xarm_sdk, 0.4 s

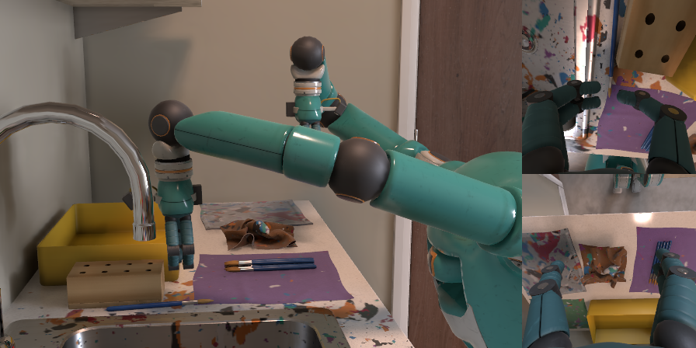R 387 -209 176, -1 0 -100, 0 100 0, 126, tips 0 -75 146, 12 74 147, -12 74 147. L 662 143 71, -2 0 -100, 10 -100 0, 20, tips 0 19 130, 12 -18 131, -12 -18 131. Base. Camera 637 1159 412, -11 -98 -18, -99 11 -1
right.set_servo_cartesian([386.6, -208.9, 176.1, 179.9, -0.4, -180.0])
right.set_gripper_position(850)
right.move_thumb(0.0, -74.9, 145.6)
right.move_index(11.5, 73.6, 146.7)
right.move_middle(-11.5, 73.6, 146.7)
left.set_servo_cartesian([662.2, 142.9, 71.0, 179.9, 1.3, 5.5])
left.set_gripper_position(134)
left.move_thumb(0.0, 18.8, 129.6)
left.move_index(11.5, -18.1, 130.5)
left.move_middle(-11.5, -18.0, 130.5)
base.move(0.0, 0.0, 0.0)

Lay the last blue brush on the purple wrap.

right.set_servo_cartesian([386.5, -208.9, 176.1, 179.9, -0.4, -180.0])
left.set_servo_cartesian([662.1, 143.2, 48.5, 179.9, 1.2, 5.6])
left.set_gripper_position(133)
left.move_thumb(0.0, 18.8, 129.7)
left.move_index(11.5, -18.2, 131.0)
left.move_middle(-11.5, -18.0, 131.1)
base.move(-0.1, 0.2, 0.0)
